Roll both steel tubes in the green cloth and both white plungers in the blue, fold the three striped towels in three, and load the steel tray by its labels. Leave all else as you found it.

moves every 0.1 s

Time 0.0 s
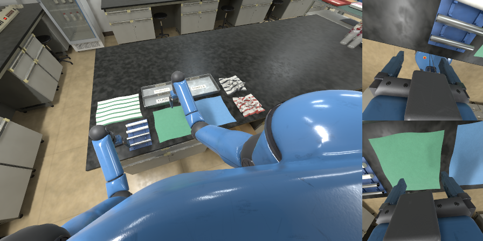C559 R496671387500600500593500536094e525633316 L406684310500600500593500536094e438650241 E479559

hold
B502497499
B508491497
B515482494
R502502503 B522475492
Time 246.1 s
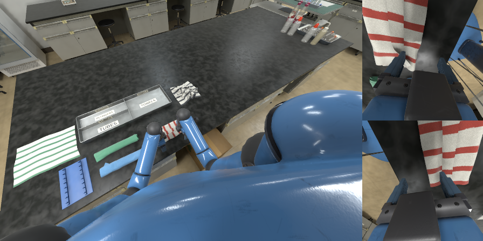C559 R503695342500600500449500586086e541651273 L467696321501600500551500414086e449649244 E479559

R502497501 L501500501500498500500
R503495502501500500500 L502501502500495500500
R504493504501500501500 L504501504500494500500
R506493505501500501497 L505501505500493500500
R508492507502500501500 L505501505500492500500
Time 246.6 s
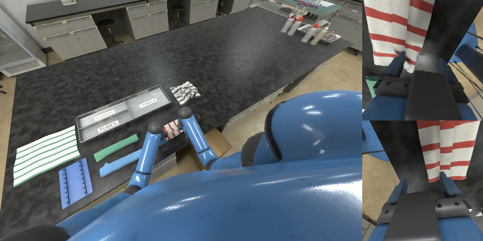C559 R506692344499600501449498586086e541651273 L468696323501600500559500419086e450649246 E479559

R509492508502500501494 L505501505500492500500
R509492507502500501500 L506500505500493500500
R509492508502500501497 L507500505500493500500
R510493509502500501500 L507500505500494500500
R512494511502500501494 L507500506500494500500
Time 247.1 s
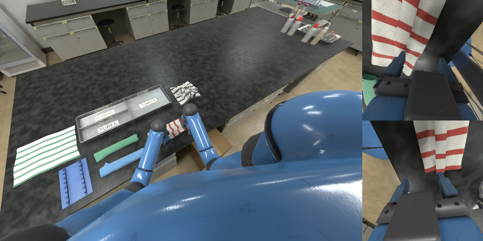C559 R511688349496600505449494586071e542651274 L472697326500600500569500428086e451648249 E479559

R513494512502500501500 L508501506500494500500
R515493514503500501494 L509500506500494500500
R516493515503500501500 L509500506500495500500
R516494515503500502495 L509500506500496500500
R516495515 L509500506500497500500
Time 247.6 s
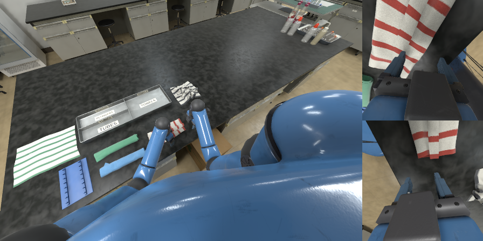C559 R519685357493599510449488585060e542651277 L477697329500600500576500435086e453647253 E479559

R516495515502500501496 L509499507500498500500
R516495515503500501500 L509500507
R516496516503500501495 L509500506
R517496517503500501500 L510499506
R517496518502500501496 L510500505
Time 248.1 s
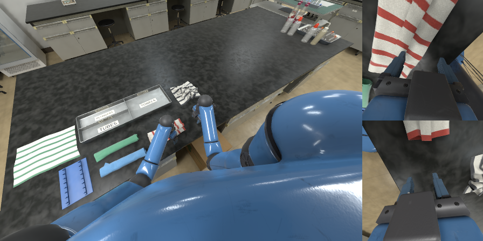C559 R528683365491599514450483585047e543650281 L482697333500600500577500436086e456645257 E479559

R516497517502500501500 L510500505
R515497516502500501500 L509500505
R512498513502500501500 L507499504
R508498509 L505499503
R505499504 L503499502
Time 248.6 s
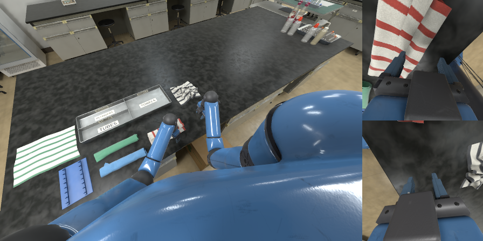C559 R535682372489598517450480584047e545649286 L486697335500600500577500436086e458644260 E479559

R501499502501500500500
hold
hold
R490501494498500499500 L498498499500501500497
R480503489495500497504 L495495498500502500494
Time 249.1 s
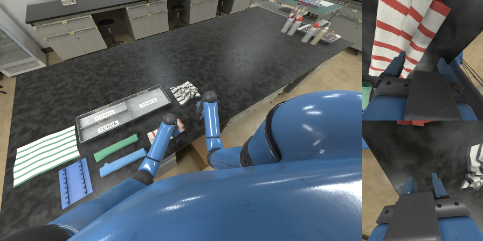C559 R532682371490598515450482584047e544649286 L485696335500600500576500435086e458644260 E479559

R473505487494500496500 L492494498501503500500
R469505485494501496507 L491494498500504500492
R467506484493500497500 L490493498500505500500
R467507484493500497500 L489493498500506500496
R468507485494500497500 L488495498500506500500
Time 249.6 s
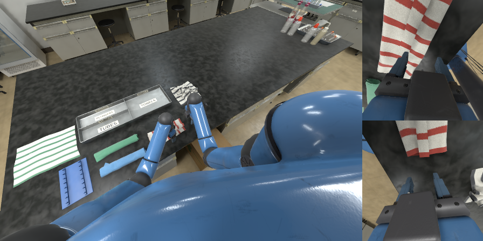C559 R515686363498600503449496586054e539648287 L480693334500600500570500428072e456645258 E479559

R470507485495500497500 L487496499500506500496
R473506487 L487497499500506500500
R476506489499500500503 L486499499500506500495
R478506491 L483500500500507500500
R479507491 L480501502500507500496
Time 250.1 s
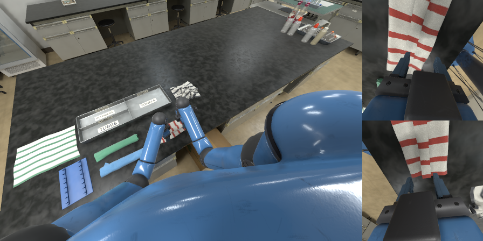C559 R501689357500600500449500586054e535648287 L472692334501600500560500420059e453646257 E479559

R480507492 L479501502500508500500
R482507492 L478502502500508501497
R486507494 L481502503500506501500
R490507496 L486503503500504500500
R494507498 L492503502500503500500
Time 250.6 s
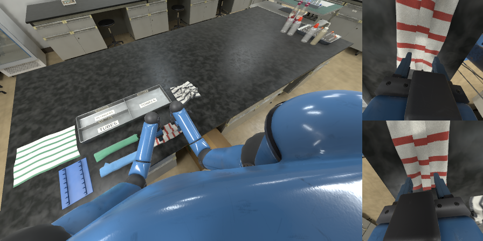C559 R493693354500600500449500586057e533648286 L462693335501600500551500414056e450646257 E479559

R497508500 L498505501
R499509500 L500507501
R499508500 L500508501
R499508500 L499508500
R499507500 L499508500
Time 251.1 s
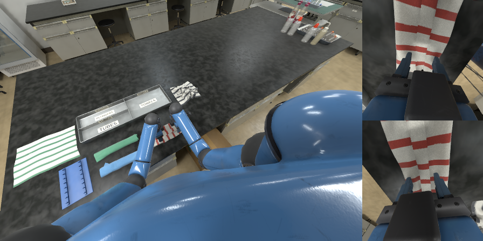C559 R492698354500600500449500586057e533648286 L461698336500600500550500414056e450646257 E479559

R500505500 L500507500
R500503500 L500504500
R501501498500500500497 L501501499
R501500497500500500509 L502500497
R502500496 L503500496
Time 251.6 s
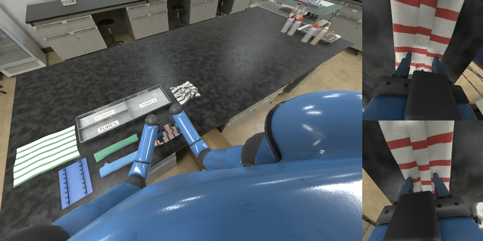C559 R492699353500600500449500586054e534648285 L462699335500600500550500414056e450646256 E479559

R503500495 L503500495
R503500495 L503500495
R503500496 L502500496
R502499497 L502499497
R502499497 L502499497
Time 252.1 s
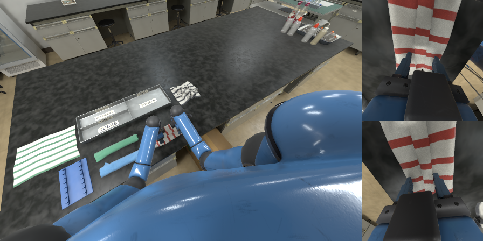C559 R494699351500600500449500586056e535649283 L463699333500600500550500414056e450647254 E479559

R502498497 L502498497
R501498497 L501498497
R501498498 L501498498
R501498498 L501498498
hold
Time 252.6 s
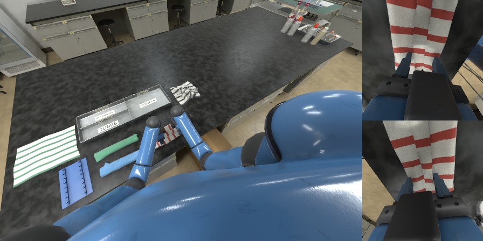C559 R495698350500600500449500586056e536649282 L464698332500600500550500414056e450647253 E479559

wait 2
L500500500
R500501501 L500501500
hold
R500501500 L500501499501500500500
L501501499
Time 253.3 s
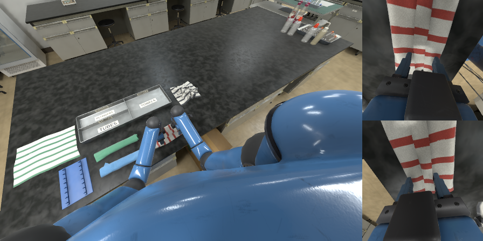C559 R495699350500600500449500586056e536649282 L464699331500600501550500414056e450647253 E479559

R500501499501500500500 L501501498
R501500499 L501500498
R501499498 L502500497
R501499497 L502500496
R502500496 L502500496
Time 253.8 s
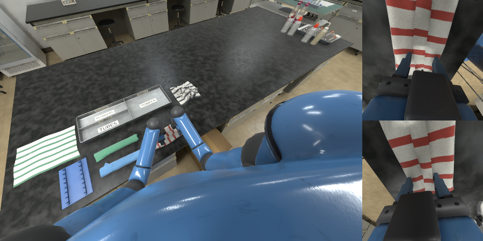C559 R495699349500600501449499586056e536649281 L465699330500600501550501414056e450648251 E479559

R502500497 L502500496
R502500497 L502500496
R502499497 L502499497
R501498497 L502498498
R501498498 L502498498
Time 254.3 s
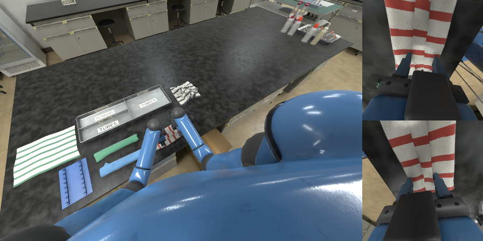C559 R496699347500600501449499586056e537650279 L466699328500600501550501414056e450648250 E479559

R501498498 L501498498
R501498498 L501498498
R501498499 L501498498
hold
hold
hold
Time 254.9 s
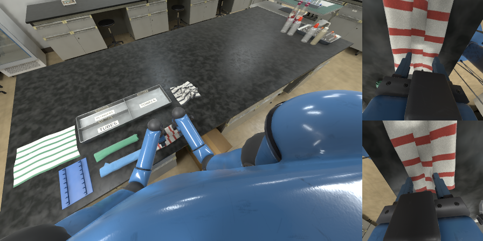C559 R496698347500600501449499586056e537650279 L466698328500600501550501414056e450648249 E479559

R500500499501500501500 L500500500501500501500
R500500499503500502497 L500500500502500502497
R501500499504500503497 L500500499503500502500
R501499499505500503500 L500500499504500502496
R501499499505500503500 L501500499505500503500
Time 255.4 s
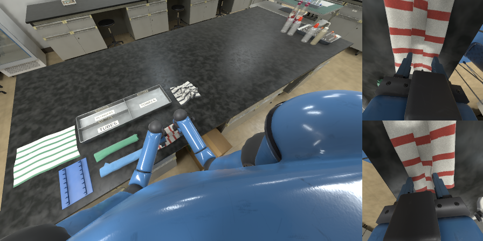C559 R497698346495600507449491586053e540651275 L466698328497600506550507414052e450649247 E479559

R500500499505500503500 L501500499505500503500
R500500499505500503500 L500500499504500503500
R500500499505500503496 L500500499504500502497
R501500499504500502500 L501499499505500502500
R501500499504500502497 L501499499505500503500
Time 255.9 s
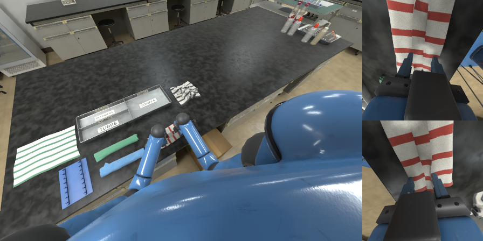C559 R497698346490598516450482585046e543651269 L467698327492599515550517415049e450650242 E479559

R501499499505500503500 L501500499504500503500
R500499499505500503500 L501499499504500502496
R501500499504500503500 L500499498504500502500
R501500499504500502497 L500500498504500503500
R501499498504500502496 L501500499504500503500
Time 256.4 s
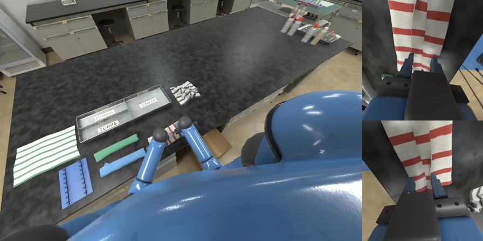C559 R497698345486596524451472583042e546651264 L467698326487597522549526416045e449650238 E479559

R500499499503500502500 L501499499504500502497
R500500499502500502500 L500499499503500502500
R500499500502500501500 L500500499502500501500
hold
R500500500
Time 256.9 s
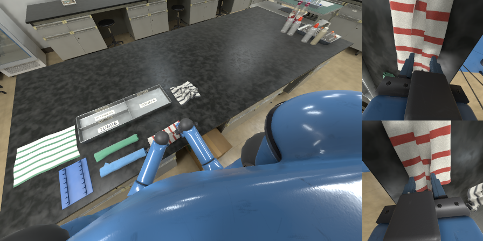C559 R497697345484595527452468582042e548651261 L467698326485595526548530418042e449651236 E479559

hold
hold
hold
R500499499498500499497 L500498500
R501498499495500497495 L500497500498500499503
R501498499492500495500 L500496501497500498500
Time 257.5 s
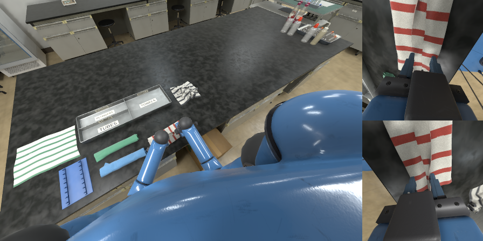C559 R498697345487597522451474583037e547651263 L467697326486596525548528417042e449651237 E479559

R501499499492500495494 L499496501496500497505
R500499500493500496500 L499496501495500497500
R500498499495500497494 L499496500495500498500
R500499500497500498500 L499496501495500497500
R499500501498500499494 L499496501494500497505
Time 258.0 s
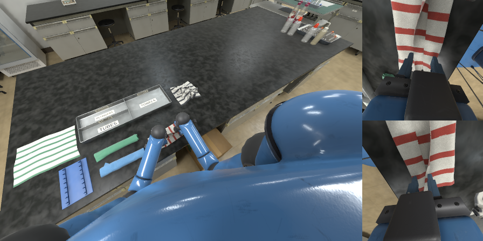C559 R498697345492599513450485585021e543651269 L466695327491598516550518415052e450650241 E479559

R499500502 L499496501494500496500
R499500502499500500494 L499496502494500496503
R499500502 L498497502494500497500
R499500502500500500495 L498497501494500497503
R499500502 L498498501495500497500
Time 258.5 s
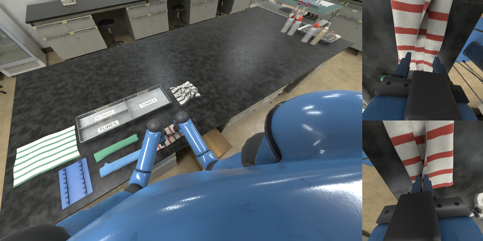C559 R497697346493599511450486585009e542651271 L466693327498600504550505414058e450649247 E479559

R498499502500500500497 L499498501496500498503
R498499502 L499499501497500498500
R499500502 L498499501497500498500
R499501502 L498499501
L499499501499500499500
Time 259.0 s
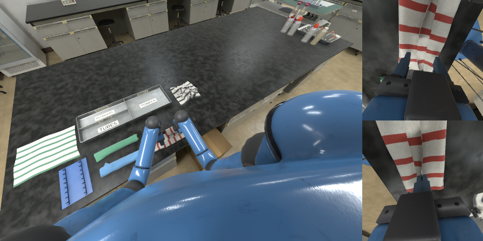C559 R496697347493599511450486585003e541651272 L465693328501600499550499414061e450648251 E479559

R500500501500500500495
L500500500499500500503
hold
hold
hold
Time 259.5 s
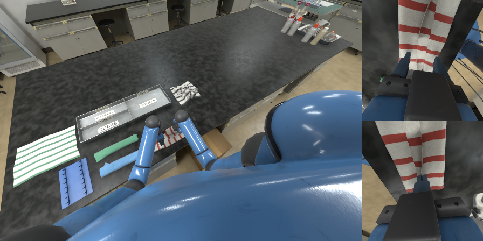C559 R496697347493599511450487585002e541651273 L465693328501600498550498414064e450648252 E479559

L500499499500500500503
hold
L500500500
hold
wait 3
R500498499502500501500
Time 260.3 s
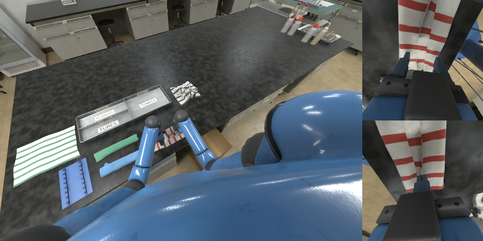C559 R496697347493599511450487585002e541651273 L465693328501600498550498414064e450648252 E479559

R500495499504500502500
R499493500505500503500
R499493501505500503500
R500493500506500503500
R500494500506500504500
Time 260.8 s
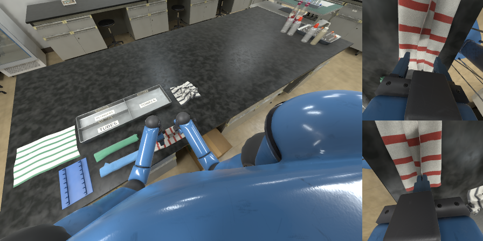C559 R496694347488597520450477584002e544651268 L465693328501600498550498414064e450648252 E479559

R499494501507500504500
R500495501507500504500
R500495500507500504500
R500495501507500504500
R499496501506500504500
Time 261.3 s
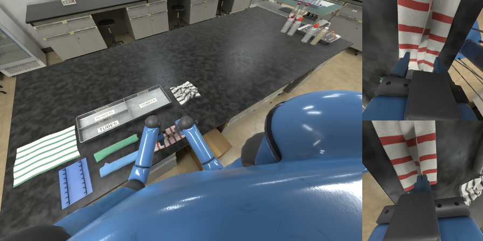C559 R496691348481593532453463580002e548651261 L465693328501600498550498414064e450648252 E479559

R499497500504500503500
R500498500502500501500
R500499500
hold
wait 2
L499501498499500499500
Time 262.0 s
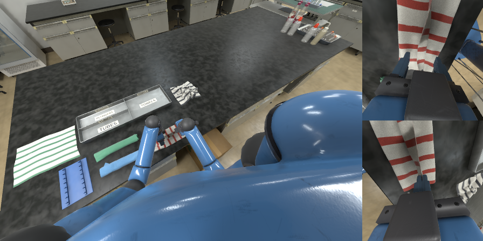C559 R496690348479591536454458578002e549651259 L465693328501600498550498414064e450648252 E479559

L497503496497500498500
L496505496496500498500
L496505496496500498500
L497505496496500498500
L497504496497500498500
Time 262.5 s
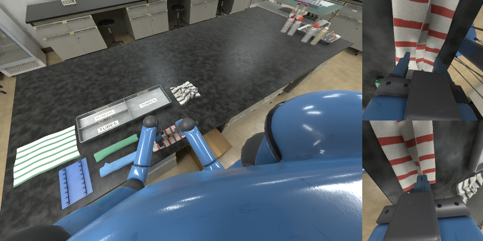C559 R496690348479591536454458578002e549651259 L463695326505600492550490414064e449647252 E479559

L498504497498500498500
L499504498498500499496
L500503499
L501502498499500500491
L502502497
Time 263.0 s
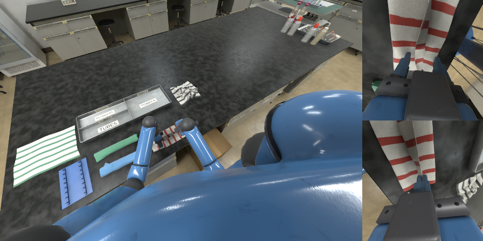C559 R496690348479591536454458578002e549651259 L463697325507599488550487414055e449647253 E479559

L502501498500500500495
L501500498501500500500
L501500498501500500495
L501500498502500501500
L501499498502500501494
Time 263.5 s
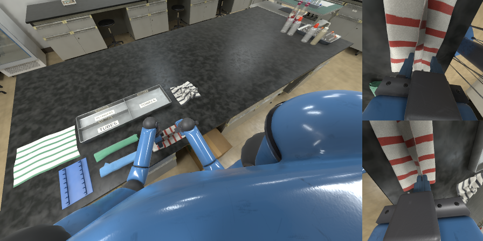C559 R496690348479591536454458578002e549651259 L463697324506599490550488414045e449648251 E479559

L501499498502499501500
L501499498502499501494
L501499498502500501500
L501499498502501501494
L501499499502500501500
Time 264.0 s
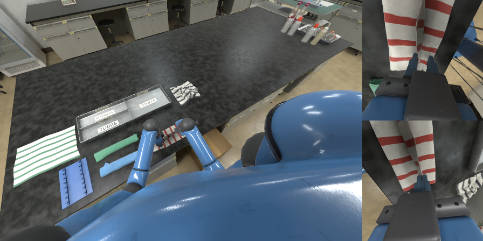C559 R496690348479591536454458578002e549651259 L464697323504600494550492414027e449649248 E479559

L501499499501500501494
L500500499501500501500
L500500500501500501494
L500500501502500501500
L499500501502500501494
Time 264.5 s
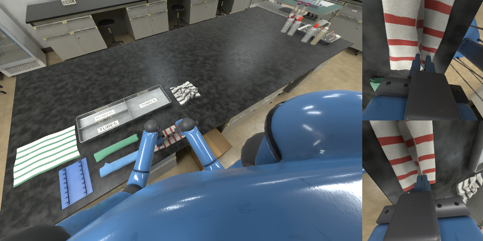C559 R496690348479591536454458578002e549651259 L464697323502600497550496414015e449649247 E479559

L499500501
L499499502501500501500
L499500502502500501497
L499500501
L499500501501500501500
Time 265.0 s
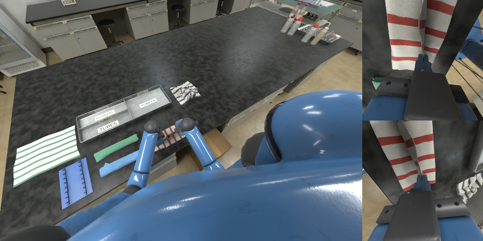C559 R496690348479591536454458578002e549651259 L463697323501600499550499414002e449649246 E479559

L499500502
hold
hold
hold
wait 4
R501501499 L500499500503500502500
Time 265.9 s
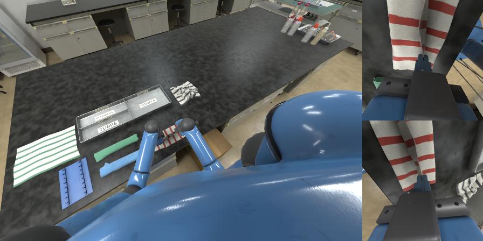C559 R496690348479591536454458578002e549651260 L463697324500600500551500414002e449649246 E479559

R502502498501500501500 L500498499507500504500
R502503496 L501497498509500505500
R502504495 L501497498510500505500
R502504496501500500500 L501497499511500506500
R503504496501500501500 L500497499512500507500
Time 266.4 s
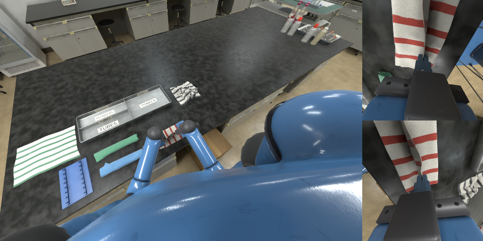C559 R497692346478590537454457578002e551651257 L463696324491598516550519415002e448651238 E479559

R503504496502500501500 L501497499512500507500
R502504496502500501500 L501498498512500507500
R502504496502500501500 L501498498512500508500
R502504496502500501500 L501498499512500508500
R502503497504500502500 L500498499512500507500
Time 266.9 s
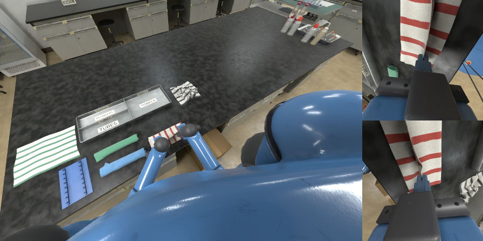C559 R498694344476589540455454576002e553650253 L464695323477590538545544422002e446651228 E479559

R501503498506500504500 L500499499513500507500
R501502499510500506500 L500501499513500507500
R501502499513500508500 L500502499513500508500
R500501499514500508500 L501501499513500508500
R500500499514500508500 L501501499512500507500
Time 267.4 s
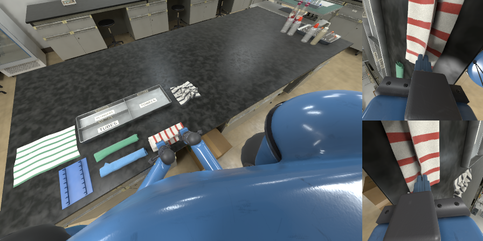C559 R498696343467576556461435566002e559648243 L464695322466574558537567436002e442651221 E479559

R500500499512500507500 L501501500510500505500
R501500500509500506500 L500502499507500504500
R500499500506500504500
R500499501502500501510 L499500501501500501507
R499499501500500500507
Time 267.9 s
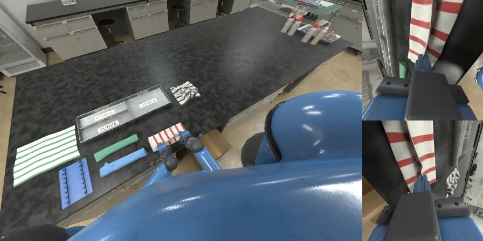C559 R499695343461565566467424556002e563645237 L464695322461565566533576444002e440651219 E479559

R499499502500500500512 L500498501500500500511
R499498502 L499497502
R499498501500500500509 L499498502500500500505
R499497501 L499498501
L499498501
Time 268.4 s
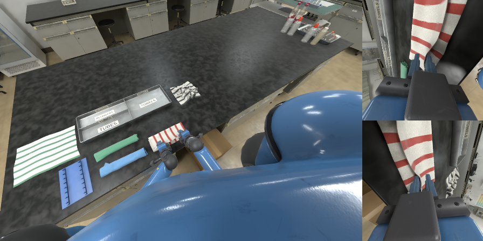C559 R498694344461565566467424556018e562646238 L464694323461565566533576444018e440651219 E479559

R500498500 L500498500
R501498499 L501498498
R503498496499500499500 L503498495499500499500
R504499493498500498500 L504499493498500499500
R505499491497500498500 L505499492497500498500
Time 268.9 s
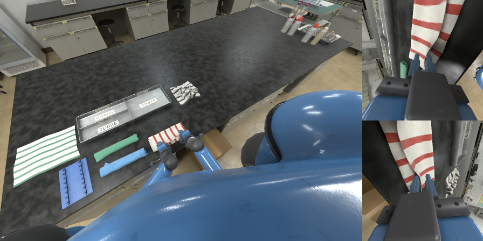C559 R499694342462566565466425557018e563645237 L465694321462566565533575443018e440651219 E479559

R505499491496500498500 L505499491496500498500
R504498492496500498500 L505498492496500498500
R504497493496500498503 L504497494496500498503
R504495494495500497500 L503495494495500497500
R503493494494500496505 L503492494494500496504
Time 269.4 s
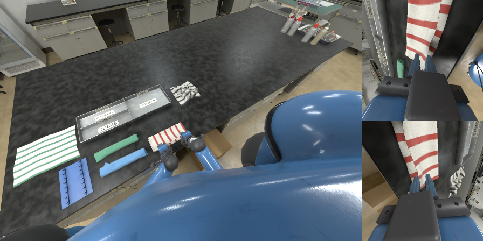C559 R502692338465573559463431563018e564645235 L467692317465572559537569437020e439651219 E479559

R503491495494500496500 L503492494493500496500
R503491495494500496500 L503491495494500496500
R503492496494500497500 L503492496495500497500
R502494497495500498500 L502494497496500498500
R501497498 L501496499497500499500
